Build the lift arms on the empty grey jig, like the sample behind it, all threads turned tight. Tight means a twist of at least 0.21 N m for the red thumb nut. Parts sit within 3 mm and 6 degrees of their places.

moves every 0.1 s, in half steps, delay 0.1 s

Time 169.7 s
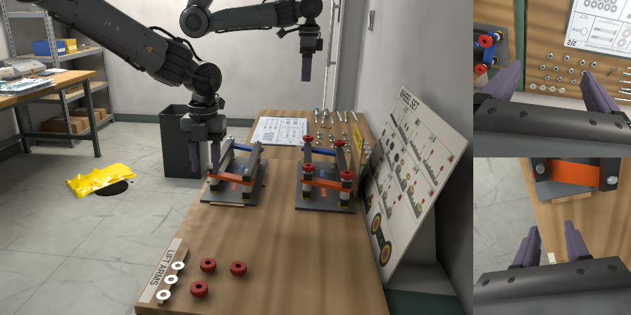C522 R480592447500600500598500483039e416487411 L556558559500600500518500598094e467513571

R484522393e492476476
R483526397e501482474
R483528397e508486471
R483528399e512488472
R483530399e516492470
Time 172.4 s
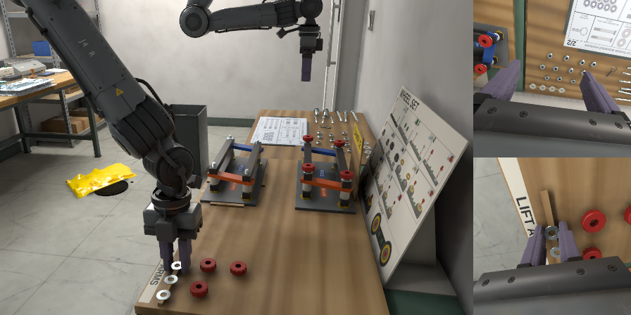C522 R471616393500600500598500483023e424487400 L556558559500600500518500598094e467513571

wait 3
R500474500
R502446502e477462479
R504422513e470446476
R511408529e467444481
R519416552e471458492
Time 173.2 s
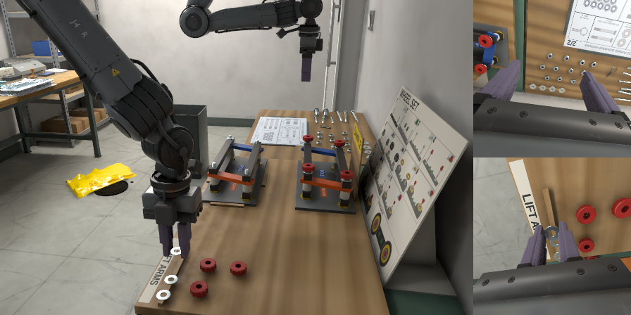C522 R471606394500600500598500483023e419479397 L556558558500600500518500598094e467513571

R527432574e481480504
R533456592e488506518
R538476601e499528528
R539490605e505542536
R539498605e509548540
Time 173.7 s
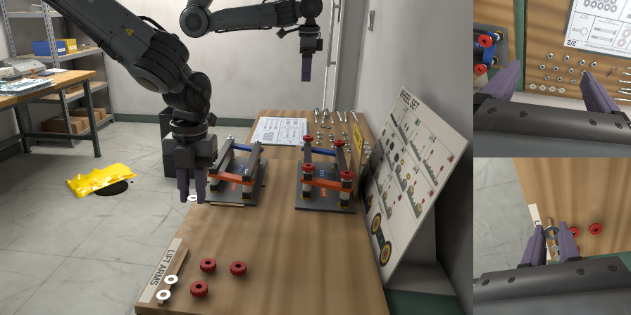C522 R479590414500600500598500483023e415476400 L556558559500600500518500598094e467513571

R539500605e513550541
R539500605e520548536
R537500603e527546528
R537500603e539546520
R537498603e551548512
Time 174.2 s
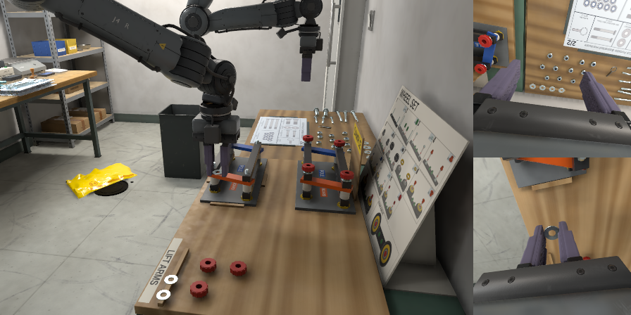C522 R489589443500600500598500483023e420490409 L556558559500600500518500598094e467513571

R537498603e563550510
R539500603e573552514
R539500605
R537500605
R535500604
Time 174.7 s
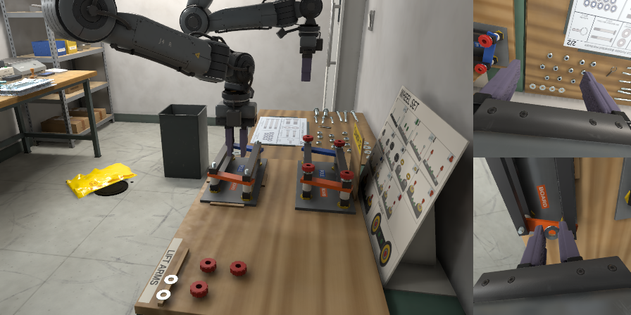C522 R500589471500600500598500483023e438504413 L556558559500600500518500598094e467513571

R537500605
R537500605
R537504603
R535508594
R524518566
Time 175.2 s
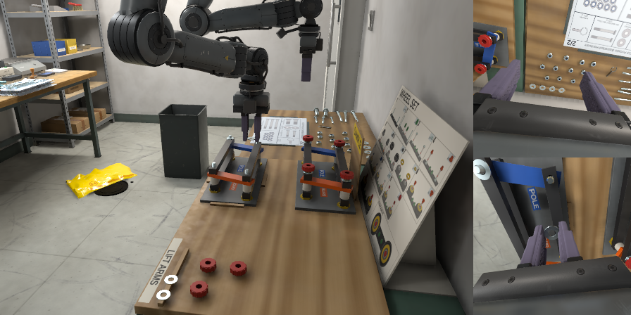C522 R510590500500600500599500483023e458515429 L556558559500600500518500598094e467513571

R512526535
R504520513
hold
hold
hold
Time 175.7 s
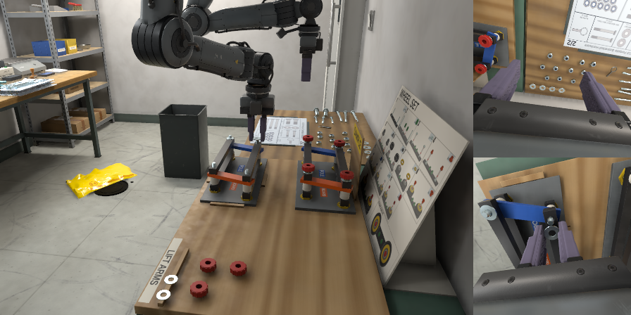C522 R514594510500600500598500483023e464517438 L556558559500600500518500598094e467513571

R501502506
R501504515
R503504517
R502504511
R501508504
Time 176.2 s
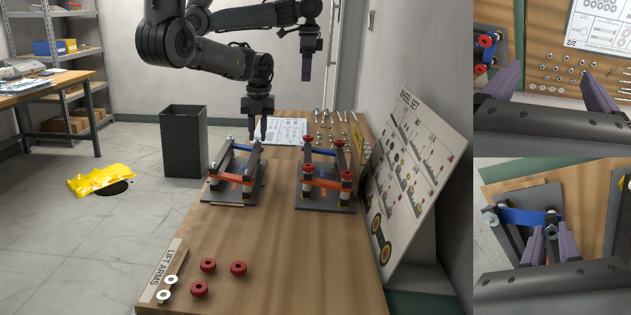C522 R515595513500600500599500483023e465517440 L556558559500600500518500598094e467513571

R500510502
R500510500
R498512500
R498512500
R500512500500500500513
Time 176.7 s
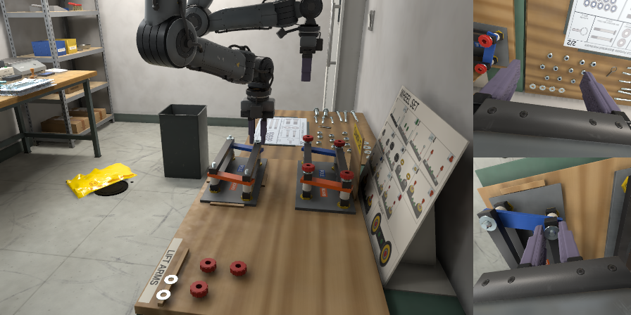C522 R514598513500600500599500483023e465517441 L556558559500600500518500598094e467513571

hold
R500504500
hold
hold
R500500500
